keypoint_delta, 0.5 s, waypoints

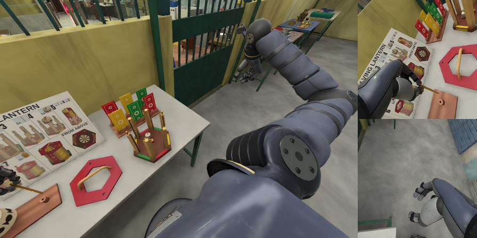R 303 319 548, -29 95 9, 93 26 28, 36, tips 15 21 124, 24 72 125, 6 72 125, -10 40 66, -21 39 60. L -516 412 90, -8 99 9, -5 8 -100, 0, tips 15 -38 124, 17 -56 125, 6 -43 71, -10 -40 63, -21 -40 57. Base. Camera 596, 0 75 66, 100 0 0

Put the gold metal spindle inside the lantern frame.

R500500500496499499505502502t500500500i500500500m500500500r500500500l500500500 L579369610505500498515501496t501497499i500503499m500500500r500500500l500500500 B500500500
